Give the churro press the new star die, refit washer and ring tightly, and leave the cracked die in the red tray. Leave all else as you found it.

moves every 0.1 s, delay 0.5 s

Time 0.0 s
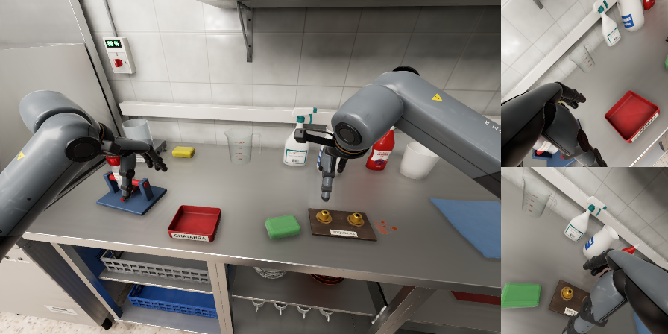C534 R548574353500600500531500595096t517487622i529606624m506607625r482607621e607551275 L434576357501600500470500405096t517513622i529394623m506393625r482393621e386583274 E518534

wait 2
Lr501511502
Lr504542495
Lr505563468
Lr504552450
Lr501524457
hold
Lr500501493
Lr500499494
R507500494 L509499503500509500500t500494502i499506501m500506500
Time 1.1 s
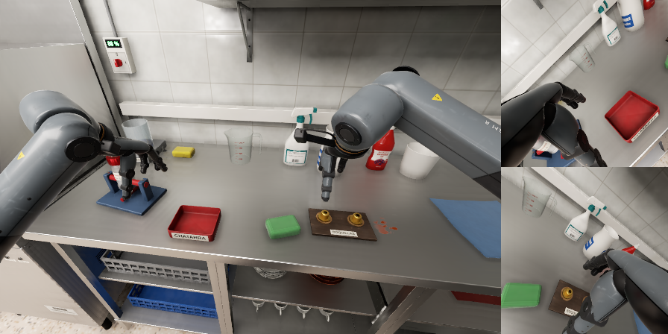C534 R548574353500600500531500595096t517487622i529606624m506607625r482607621e607551275 L434576357501600500470500405096t517513622i529394623m506393625r487456592e386583274 E518534

R517499486 L522497507500523500500t500492501i499508501
R529499477500499500500 L533496510500533500500t500489503i500505502m500506501r500500498
R537499470 L539495511500538500500t500499500i500502500m500502500r500500501
R541499466500499500500 L540495512500540500500t500498500i500503500m500504500r500500501
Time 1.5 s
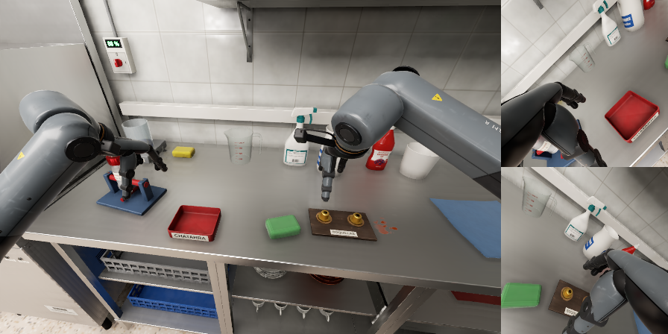C534 R548574353500600500531500595096t517487622i529606624m506607625r482607621e607551275 L434576357501600500470500405096t517513622i529394623m506393625r487461569e386583274 E518534

R543499465 L539495513500541500500t500489502i500506501m500505500r500500499e520486541
R543500464499499500500 L539496513500541500500t500499500i500496499m500502500r500500499e527490544
R543500464499498500500 L539496513500541499500t500501499i501495498m500501500r500500501e534492545
R543500465 L539497513500541499500i501495497r500500501
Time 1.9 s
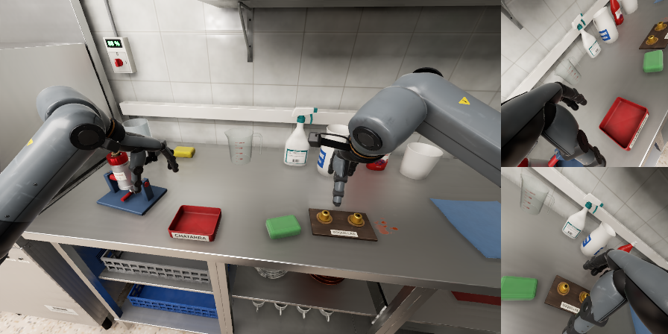C534 R557574346500600500530500595096t517487622i529606623m506607625r482607621e617552264 L444575360500600500438500422088t517504624i528400625m506399625r487460566e389579283 E518534

R542500466499499500500 L540497512500541500500e539481540
R536500470 L540498512500540500500i500498498e537468536
R528500476499499500500 L539498513500540500500t500495501i500498500m500503500e540462532
R517500485 L539499513500540499500t500501500i500501500m500500499e547463529
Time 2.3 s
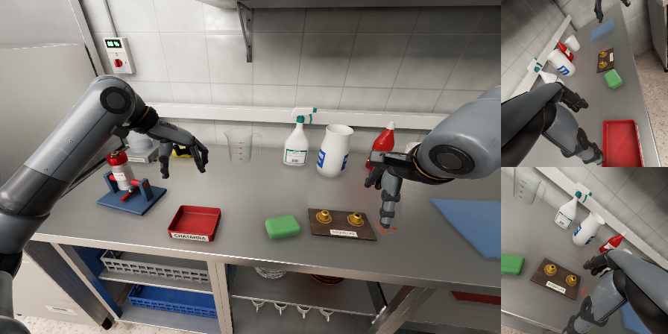C534 R578574329500600501528499596096t517487622i529606623m506607625r482607621e627549239 L463573367500600499402500480081t517501625i528405627m506403625r487460566e400573302 E518534

R507500495 L539500514500540499500t500501500m500499500e555462526
Re499498498 L535501514500535500500e557465519
L530500511500529500500e553466510
L519499506501520500500e537472504
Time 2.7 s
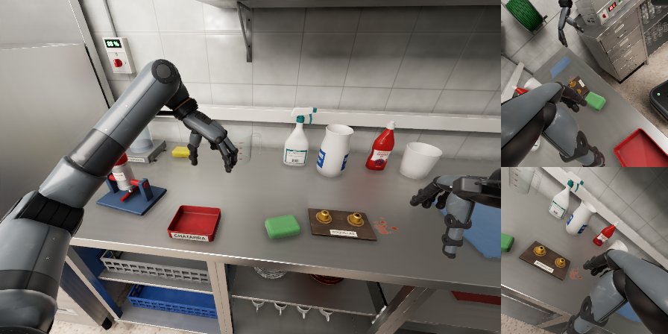C534 R592574317500600501527499596096t517487622i529606623m506607625r482607621e627538213 L479573371499600499406500533083t517503624i528403625m506403625r487460567e417562319 E518534

Re501503500 L507498502e514484500
hold
L497500500500500499500
L499500501
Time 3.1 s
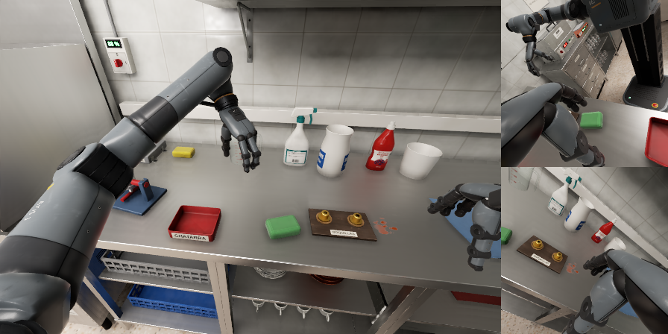C534 R595574315500600500526500596096t517487622i529606623m506607625r482607621e626534210 L495573377500600499438501578083t517503624i528404625m506403625r487460567e442546327 E518534

hold
hold
hold
hold
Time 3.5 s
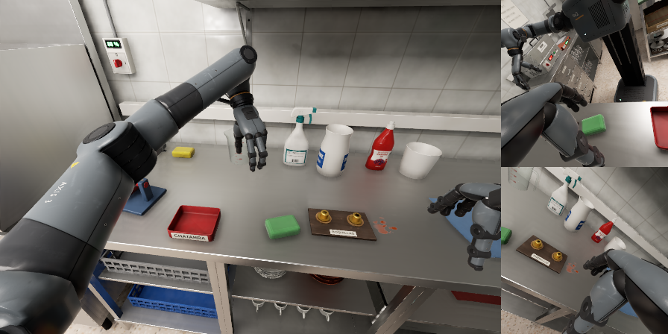C534 R595574315500600500526500596096t517487622i529606623m506607625r482607621e626535210 L498572378500600500449500586083t517503624i528404625m506403625r487460567e446542328 E518534

R499499499
hold
hold
hold
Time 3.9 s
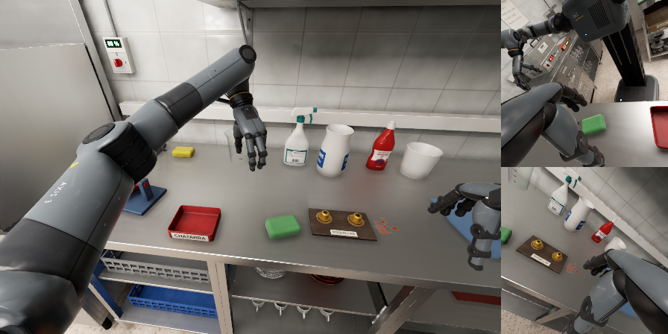C534 R595574315500600500526500596096t517487622i529606623m506607625r482607621e626535210 L498572378500600500448500586083t517503624i528404625m506403625r487460567e445542327 E518534

B499500504
B498500511
B498500520
R498499500 L498499499 B497500529
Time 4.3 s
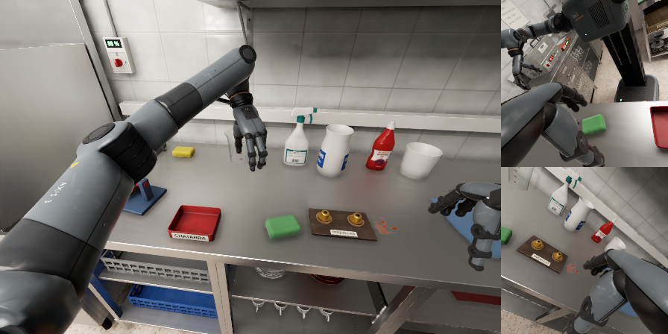C534 R595574314500600500526500596096t517487622i529606623m506607625r482607621e626535210 L498572378500600500448500586083t517503624i528404625m506403625r487460567e446542327 E518534

L498500500 B495500536
B494500543
B493500549
R499500500 L499499499 B493500555
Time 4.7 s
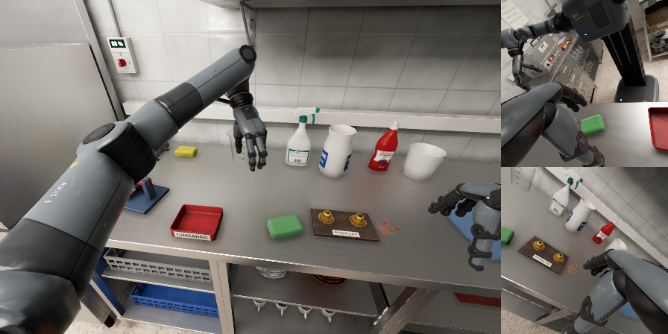C534 R595574314500600500526500596096t517487622i529606623m506607625r482607621e625535209 L498572378500600500448500586083t517503624i528404625m506403625r487460567e447542328 E518534

B492500561
B491499566
L498500500 B490499571
B490499575
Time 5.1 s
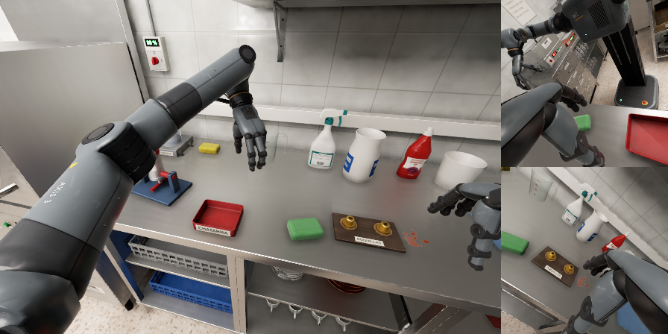C534 R595574314500600500526500596096t517487622i529606623m506607625r482607621e626535208 L498572378500600500448500586083t517503624i528404625m506403625r487460567e448542329 E518534

B489499578
R499499500 B489499580
B489499583
B489499584
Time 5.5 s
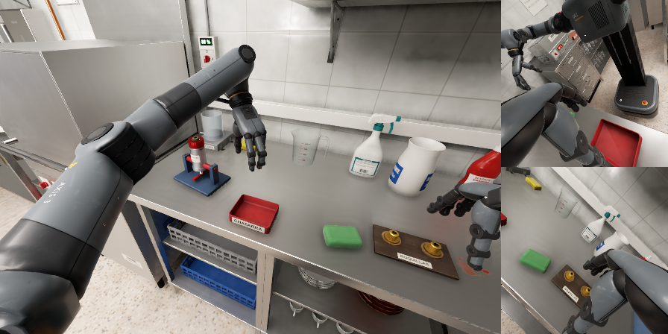C534 R595574315500600500526500596096t517487622i529606623m506607625r482607621e626536210 L498572378500600500448500586083t517503624i528404625m506403625r487460567e445542327 E518534

B488499583
B488499583
B489499582
B490499579
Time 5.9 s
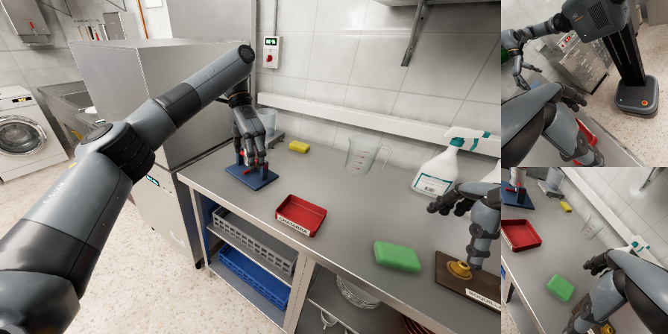C534 R594574315500600500526500596096t517487622i529606623m506607625r482607621e626536211 L497572378500600500448500586083t517503624i528404625m506403625r487460567e445542327 E518534

B490499576
B490499572
B490499568
B491499563
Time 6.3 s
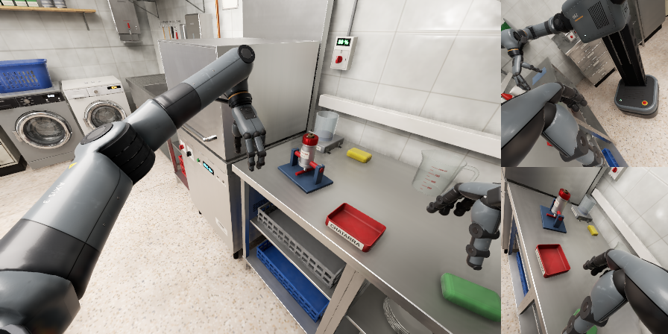C534 R594573315500600500526500596096t517487622i529606623m506607625r482607621e626536208 L497572378500600500448500586083t517503624i528404625m506403625r487460567e448542330 E518534

R501500499 B492499557
L501500500 B493499551
B494499545
L502500500 B495499537
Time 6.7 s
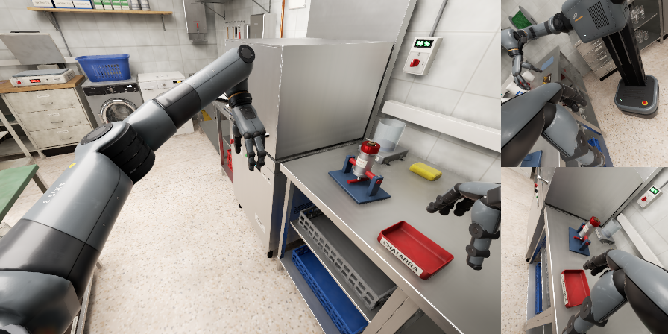C534 R594574315500600500526500596096t517487622i529606623m506607625r482607621e626536208 L497572378500600500448501586083t517503624i528404625m506403625r487460567e448542329 E518534

B496499530
R501500499 B497500523
B498500515
R501500499 L502500500 B499500507
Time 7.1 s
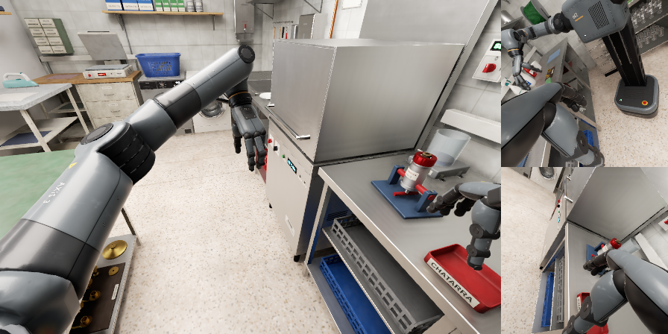C534 R595574315500600500526500596096t517487622i529606623m506607625r482607621e626536211 L498572378500600500448500586083t517503624i528404625m506403625r487460567e445542327 E518534

B502500498
B508499488
B516499476
R502501501 B522499467
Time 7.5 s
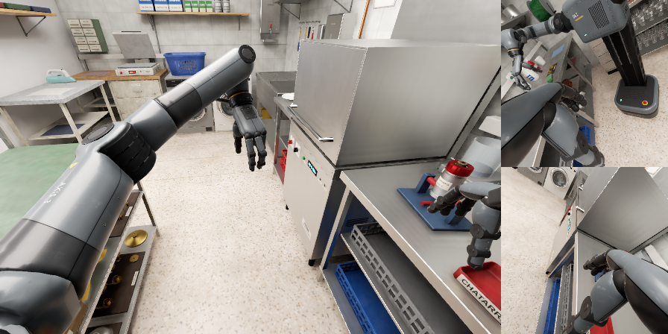C534 R595574315500600500526500596096t517487622i529606623m506607625r482607621e626535210 L498572378500600500448500586083t517503624i528404625m506403625r487460567e446542328 E518534

L503502502 B528499459
R502501501 B534498450
B540498441
L502500501 B544497434
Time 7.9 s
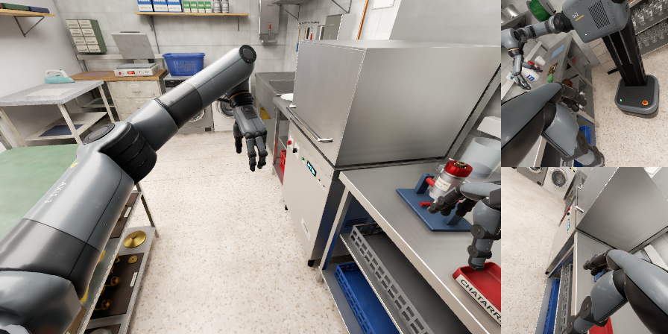C534 R595573315501600500526500596096t517487622i529606623m506607625r482607621e627535211 L498572378501600500448500586083t517503624i528404625m506403625r487460567e446542328 E518534

R502501500 L503500501 B547497429
B549496425
B550496424
B551496422
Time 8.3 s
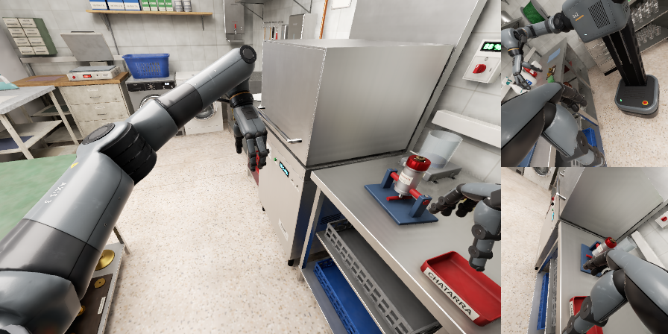C534 R595573314501600500526500596096t517487622i529606623m506607625r482607621e626534210 L499572378501600500448500586083t517503624i528404625m506403625r487460567e446542328 E518534

B550496424
R501500500 B548496426
B546497431
B542497437
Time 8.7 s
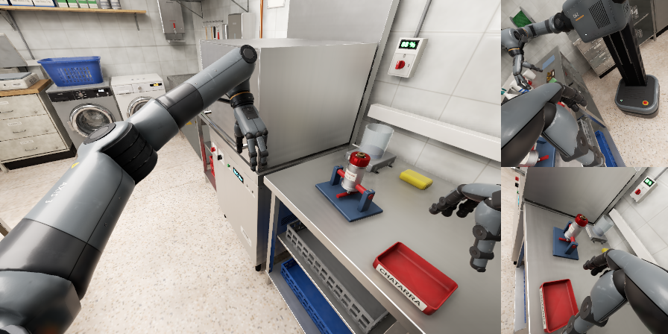C534 R595574314500600500526500596096t517487622i529606623m506607625r482607621e626534209 L499572378500600500448501586083t517503624i528404625m506403625r487460567e446542327 E518534

B537497443
B532498451
R499499498 B526498463
R498499499 L498499499 B520499472
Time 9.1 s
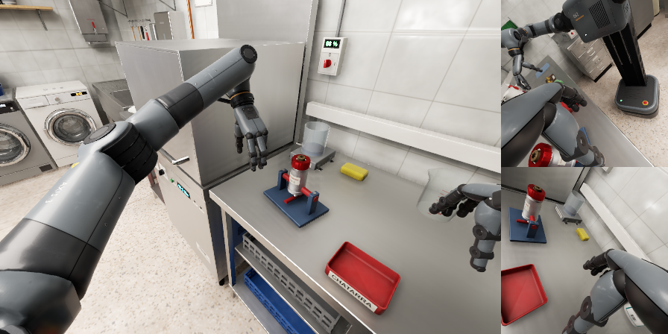C534 R595574314500600500526500596096t517487622i529606623m506607625r482607621e625534210 L499572378500600500448500586083t517503624i528404625m506403625r487460567e442542324 E518534

L497499499 B513499482
R497499499 L496499499 B506499493
R498499499
hold
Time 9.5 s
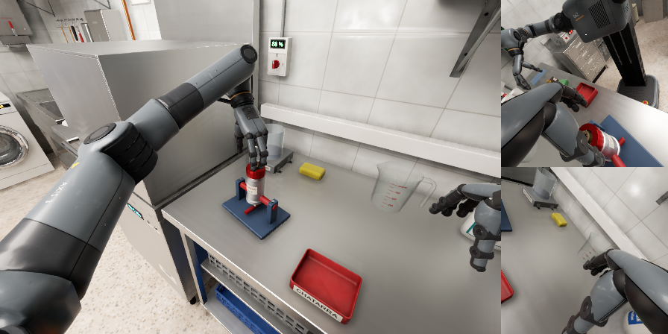C534 R595574314500600500526500596096t517487622i529606623m506607625r482607621e625534209 L499572378500600500448500586083t517503624i528404625m506403625r487460567e445542327 E518534

hold
hold
hold
L500500500
